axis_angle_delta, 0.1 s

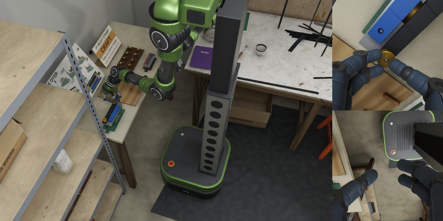R 194 -78 1051, 0 0 -100, -100 -1 0, 27, tips 0 -22 146, 12 21 147, -12 22 146. L 510 127 878, 1 1 -100, 79 61 1, 7, tips 0 11 142, 12 -16 146, -12 -12 145. Base. Camera -238 1089 2369, 23 -54 -81, -94 -34 -4

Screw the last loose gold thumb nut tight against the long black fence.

right position: 0.0 0.0 0.0; gripper: 2.7; thumb: 0.0 0.1 -0.1; index: 0.0 0.0 0.0; middle: 0.0 0.0 0.0
left position: -0.2 0.2 -0.3; rotation: -0.34 0.82 -0.45 0.6; gripper: 0.1; thumb: 0.0 -1.5 -0.7; index: 0.0 1.8 -0.7; middle: 0.0 1.2 -0.6
base: 0.0 0.0 0.0
